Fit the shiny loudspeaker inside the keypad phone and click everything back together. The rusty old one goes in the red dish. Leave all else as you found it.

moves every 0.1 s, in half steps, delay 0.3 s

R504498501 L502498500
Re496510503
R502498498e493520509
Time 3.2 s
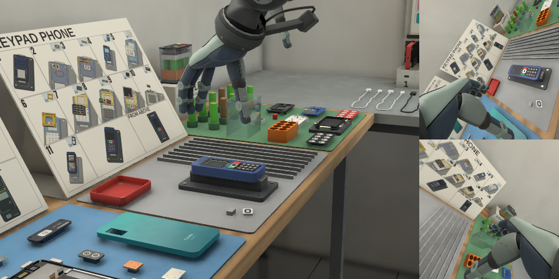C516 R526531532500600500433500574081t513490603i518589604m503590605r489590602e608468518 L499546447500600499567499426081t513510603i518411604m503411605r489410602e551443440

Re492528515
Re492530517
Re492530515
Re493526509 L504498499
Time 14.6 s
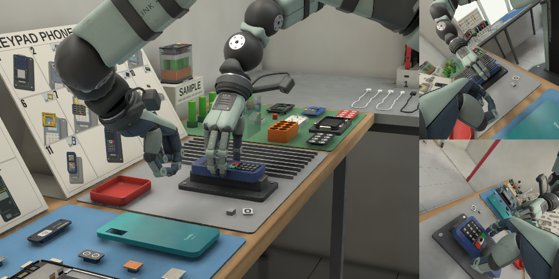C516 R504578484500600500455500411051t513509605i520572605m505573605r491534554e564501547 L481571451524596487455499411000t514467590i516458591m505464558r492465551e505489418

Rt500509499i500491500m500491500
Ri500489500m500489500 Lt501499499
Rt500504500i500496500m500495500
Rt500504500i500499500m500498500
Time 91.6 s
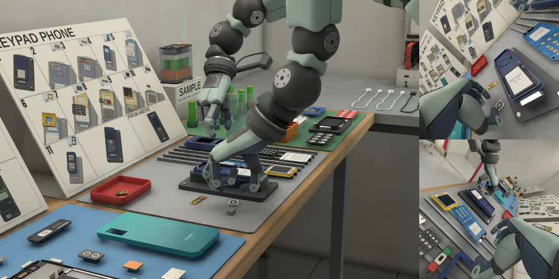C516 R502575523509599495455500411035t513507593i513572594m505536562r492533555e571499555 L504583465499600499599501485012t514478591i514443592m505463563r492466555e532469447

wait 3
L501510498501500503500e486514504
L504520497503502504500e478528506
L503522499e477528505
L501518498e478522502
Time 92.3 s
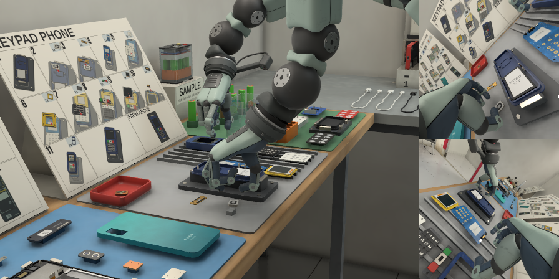C516 R502575523509599495455500411035t513507593i513572594m505536562r492533555e571499555 L504583465498600499599501485012t514478591i514443592m505463563r492466555e531470447

Le485514499
L501502498
hold
hold
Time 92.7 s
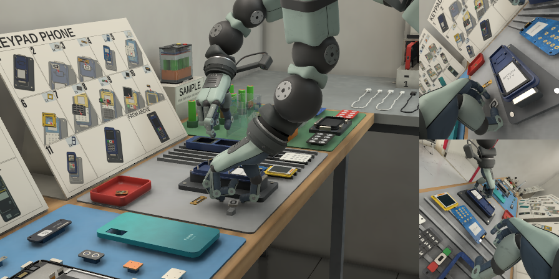C516 R502575523509599495455500411035t513507593i513572594m505536562r492533555e571499555 L504587465498600500599502484012t514478591i514443592m505463563r492466555e527475448

hold
L501500498
L501502498
hold
L503502499t500498500i500502500
Lt500495500i500505500
hold
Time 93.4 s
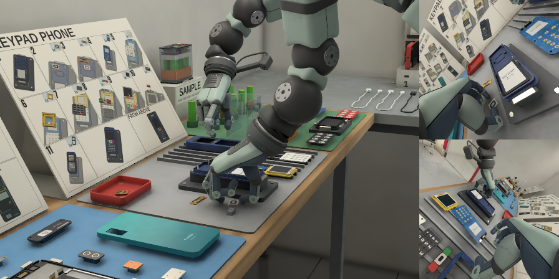C516 R502575523509599495455500411035t513507593i513572594m505536562r492533555e571500555 L504588465497600500599503484012t514478591i514443592m505463563r492466555e527475448

L501500498i501505500
Li501505500
Lt500499500i501505500
Lt500503499i500501499
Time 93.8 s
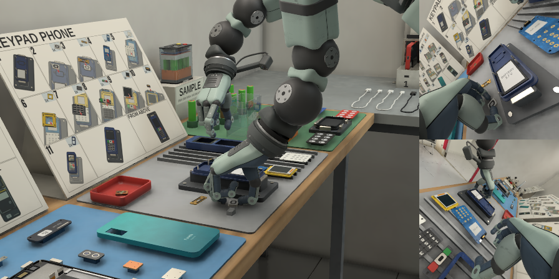C516 R502575523509599495455500411035t513507593i513572594m505536562r492533555e571500555 L504588465497600500599503484006t514474591i515447592m505463563r492466555e527476449

Lt500499498i500502498m500500499r500500499
L503502499t500497498i500503498m500500497r500500497
L501502498
L501502498i501504499m500500497
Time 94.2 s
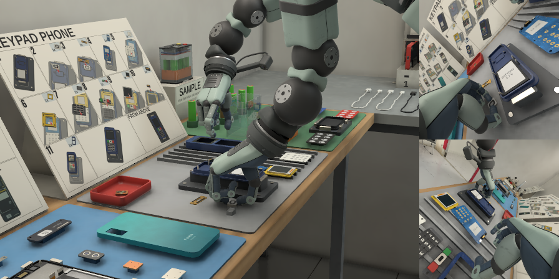C516 R502575523509599495455500411035t513507593i513572594m505536562r492533555e571500555 L504588465497600500599503484006t514475591i515450592m505463563r492466555e527476449

Lm500500497r500500498
Lr500500498
Lm500500497r500500498
hold
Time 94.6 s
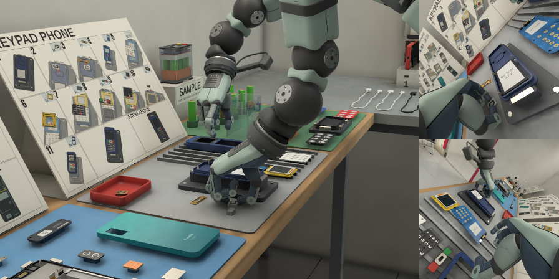C516 R502575523509599495455500411035t513507593i513572594m505536562r492533555e571500555 L504588465497600500599503484005t514474590i515450591m506463559r492466553e527476449

Lt501497499m500500497r500499498
hold
L501498498
L501492498
L503482499r500499499
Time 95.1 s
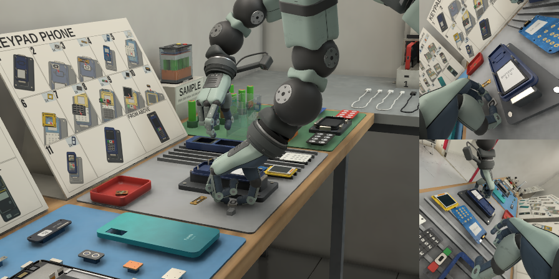C516 R502575523509599495455500411035t513507593i513572594m505536562r492533555e571500555 L504588465497600500599503484005t514474590i516451591m506463555r492466550e527476449

L502464501
L500448504
L496450516499506502500
L491460529495512504500
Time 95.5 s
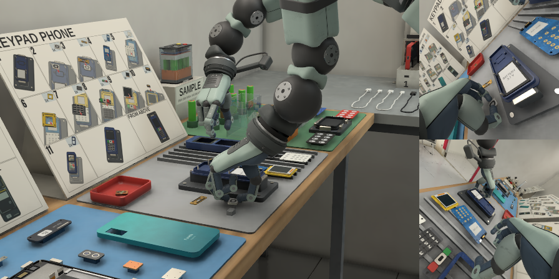C516 R502575523509599495455500411035t513507593i513572594m505536562r492533555e571500555 L504586465498600500599502484005t515474590i516451592m506463554r492465549e529472446

L484478546493520508500
L481492560494526511500
L482500563493528512500
L483504557494526511500
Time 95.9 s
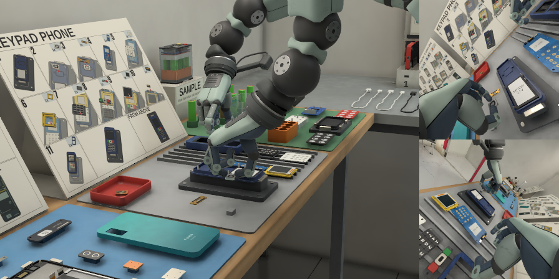C516 R502574523509599495455500411035t513507593i513572594m505536562r492533555e571500555 L502576470495600499597504478005t515474590i516451592m506463554r492464548e532466443

L487508545496518507500
L489510533497512505500e484524512
L495506518e484520505
hold
